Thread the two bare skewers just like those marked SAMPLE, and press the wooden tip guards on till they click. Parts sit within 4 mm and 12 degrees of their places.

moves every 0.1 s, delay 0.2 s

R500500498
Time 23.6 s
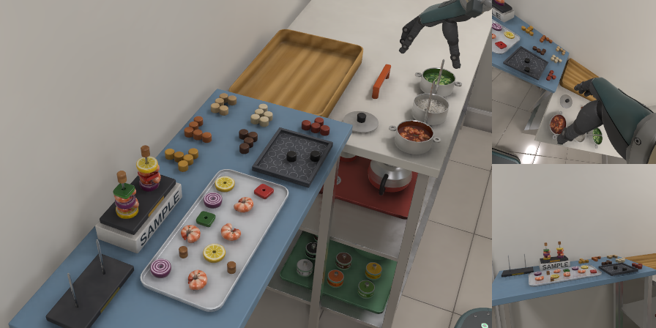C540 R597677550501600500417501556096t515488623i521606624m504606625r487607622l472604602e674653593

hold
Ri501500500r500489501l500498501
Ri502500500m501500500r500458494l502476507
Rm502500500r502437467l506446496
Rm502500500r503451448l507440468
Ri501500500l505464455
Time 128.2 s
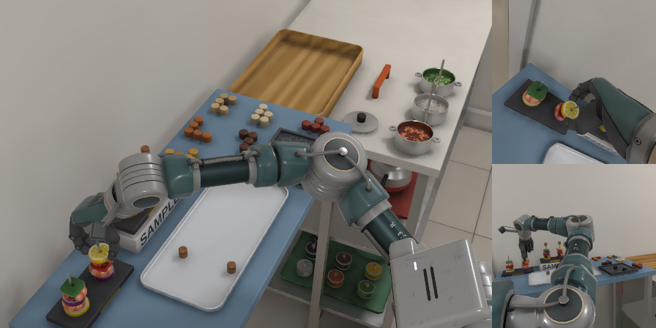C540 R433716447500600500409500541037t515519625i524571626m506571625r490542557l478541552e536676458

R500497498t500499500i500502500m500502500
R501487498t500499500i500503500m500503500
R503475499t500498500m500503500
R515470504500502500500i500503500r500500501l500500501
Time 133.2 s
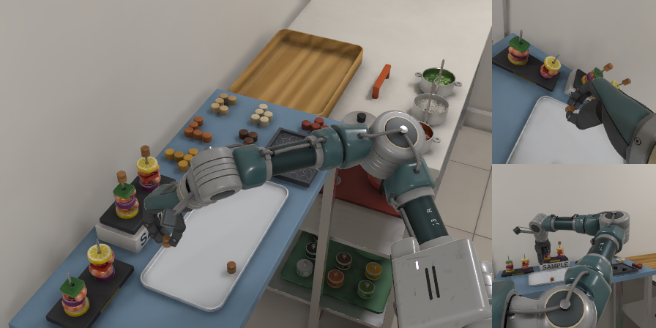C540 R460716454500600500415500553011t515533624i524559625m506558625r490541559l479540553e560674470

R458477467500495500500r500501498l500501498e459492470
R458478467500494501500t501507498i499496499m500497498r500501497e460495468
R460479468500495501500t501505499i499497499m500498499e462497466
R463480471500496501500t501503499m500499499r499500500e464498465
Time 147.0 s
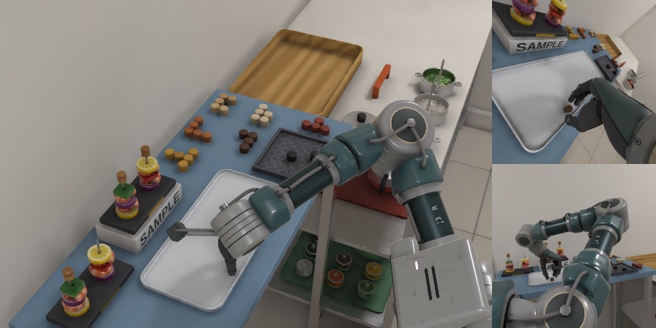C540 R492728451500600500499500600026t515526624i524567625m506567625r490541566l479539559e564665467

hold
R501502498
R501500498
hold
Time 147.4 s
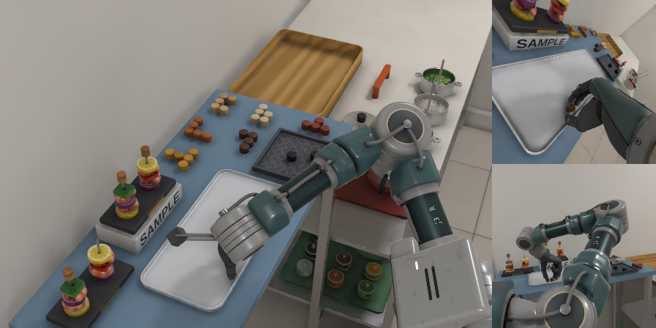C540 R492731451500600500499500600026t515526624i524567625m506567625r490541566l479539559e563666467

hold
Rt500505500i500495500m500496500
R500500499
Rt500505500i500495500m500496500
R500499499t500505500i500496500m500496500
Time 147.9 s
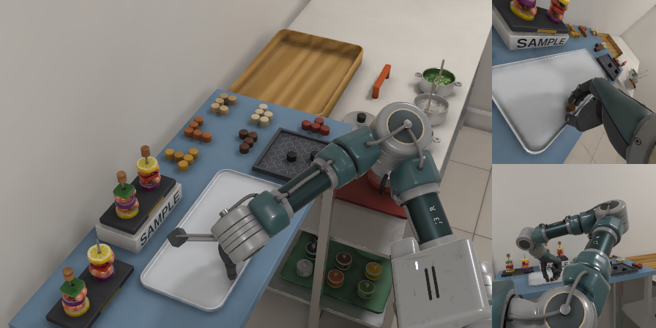C540 R493731451500600500499500600021t515528624i524564625m506565625r490541566l479539559e563666467

Rt500501500i500499500m500501500
Rt501507498i499496499m500497499r500500499l500500499
Rt502516495i498492498m500493498r500500497l501500497
Rt502521492i498489496m500489496
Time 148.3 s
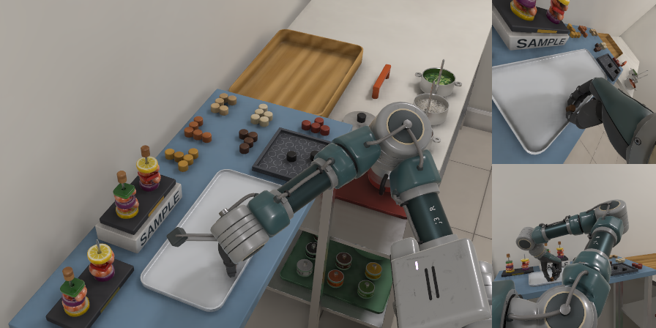C540 R492731451500600500499500600012t515534624i524560625m506562625r490541566l479539559e563666467

Rr500500497l501501497
Rt501517494r499500497
Rt501514495i499492497m499492497l500500498
R500493499t501512496i499494498m499493497r500500497l500500498e502495498
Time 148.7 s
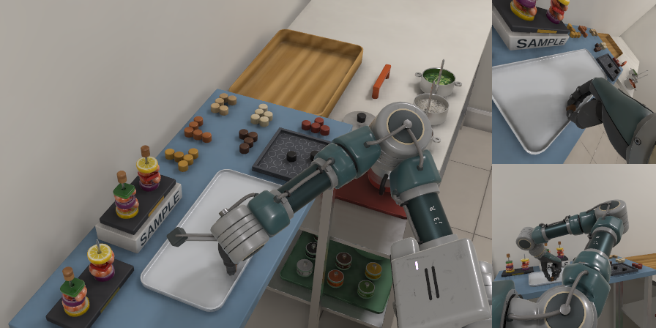C540 R492731451500600500499500600008t515536624i524558625m507561625r491540563l479540556e563666467

R500481499t501511497m499494498l500500498e505491496
R493471498500495500500t500509497i499496499m500495498r500501497l500501498e505490495
R482468497500488500500t500508497i499497499r500501497l500501498
R472472497500482500500t500507497m500496498
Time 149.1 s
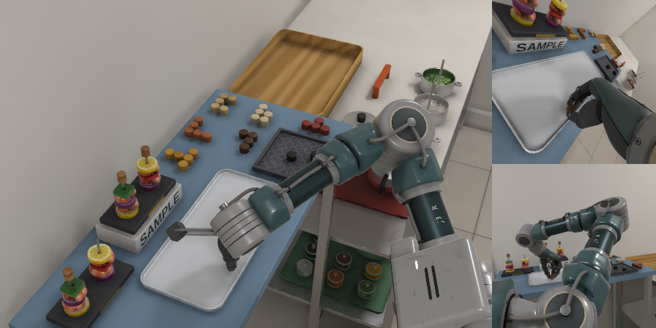C540 R492726451500600500498500600008t515536624i524557625m506561625r490540560l479540553e564664466

R467479497501480500500t500506498i499498499r500501498l500501499
R467485497501480501500t500507498i499497499l500501499
R467487496500480501500t501511497i499495499m500494498r499501499
R469487497500480501500t501513496m500493497r499501499
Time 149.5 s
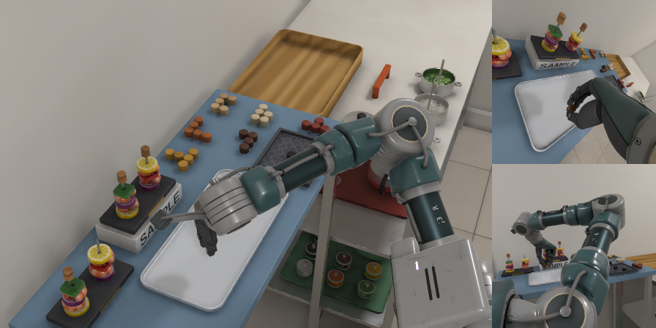C540 R481716451501600500474500597009t515535624i524558625m506561625r490542557l478541551e562662464

R470487497501481500500e490501497
R470487496501481500500t500510497m500494498e490501497
R470487496500480501500t500508497i499496498m500495498e489503497
R470488497500480501500t500507498i499497499
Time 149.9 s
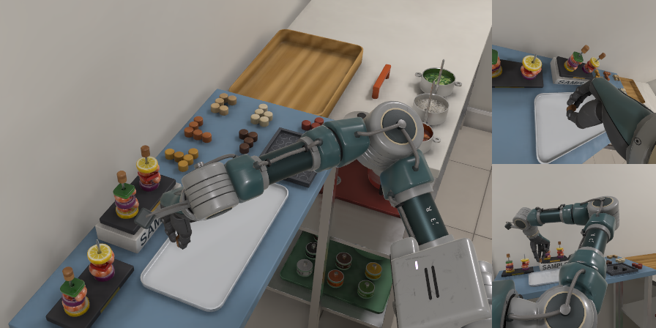C540 R468711450501600500449500586008t515536624i524558625m506561625r490543556l478542551e558663463

R469487497500480501500t500506498m500496498
R468487497500480500500t500507498
R467486497500480500500
R465486497501481501500
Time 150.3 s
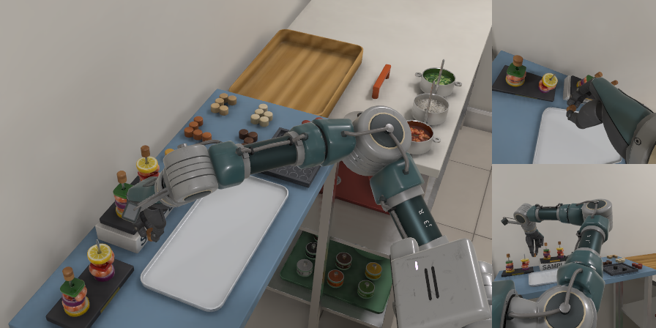C540 R453705449501600500424501565009t515535624i524558625m506561625r490543556l478542551e551666462

R463484496501481501500
R465486496500485501500
R472489497500491500500
R483492497
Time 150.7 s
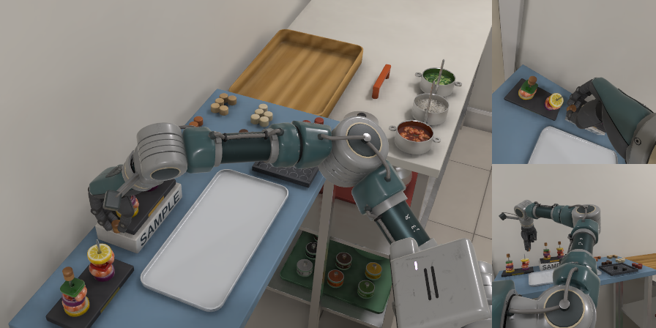C540 R440700448500600500411500546009t515535624i524558625m506561625r490543556l478542551e543668459

R493496498
R499498498
R501499499500500501500
hold
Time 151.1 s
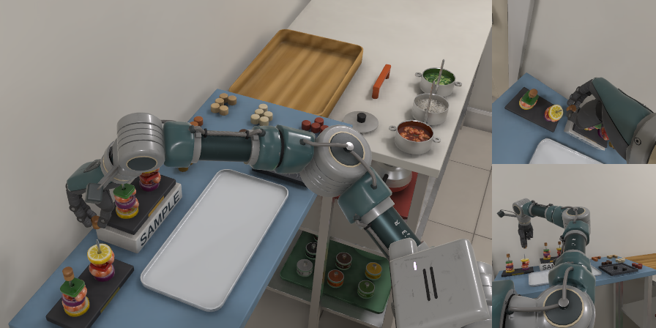C540 R434698448501600500409501541009t515535624i524558625m506561625r490543556l478542551e536669454

hold
hold
R499507496e499500499
R497514494
R498517494
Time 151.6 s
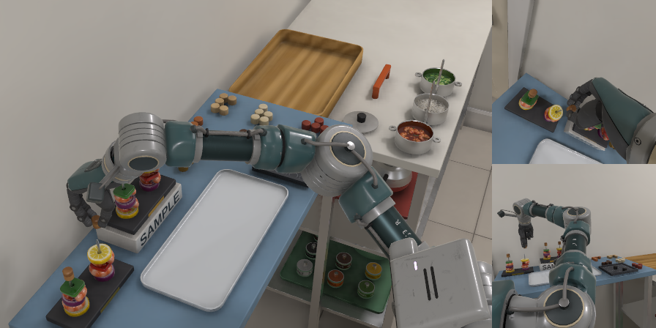C540 R434698448500600500409500541009t515535624i524558625m506561625r490543556l478542551e537669454

R499514496
R500511498
R500509499t499506499
R501508499
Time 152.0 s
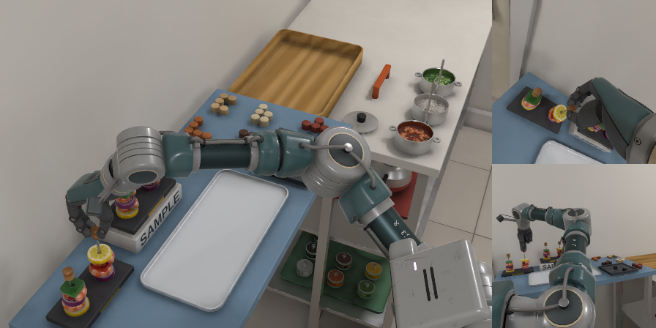C540 R433704446500600500409500541009t515535624i524558625m506561625r490543556l478542551e536670455

R501507499
Rt500506498i500498499
R500502499t499504498i500499499m500497499r500500501l501500501
Rt500502499i500501500m500498500r500500502l501499502
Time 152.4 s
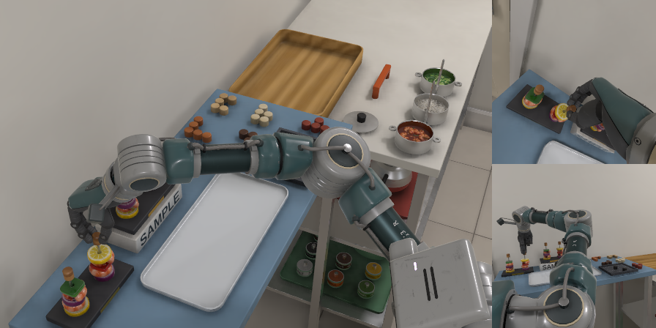C540 R433707446500600500409500541009t515535624i524557625m506561624r490543556l478542551e536672456

Rt500503499i499500500r500499503
Rt500507498i499498500m500496499
Rt500504499i500498499m500498499r500500499
Rt499500500i501500500m500500499l500501499
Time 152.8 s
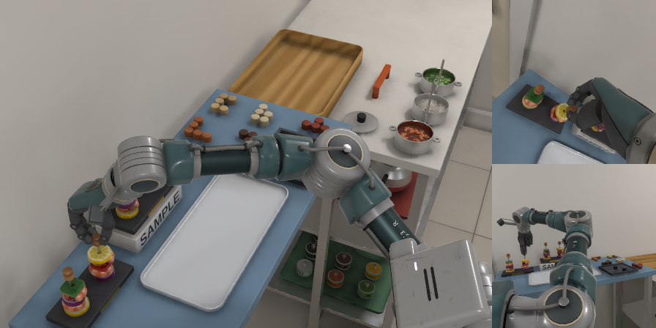C540 R433708446500600500409500541010t515534624i524558625m506561625r490542558l479541553e536672456

Rt500499500i500501500m500501500
Rt500498500i500502500m500502500
R501497499t500498500i500503500m500503500
R501491498t500497500i500503500m500503500
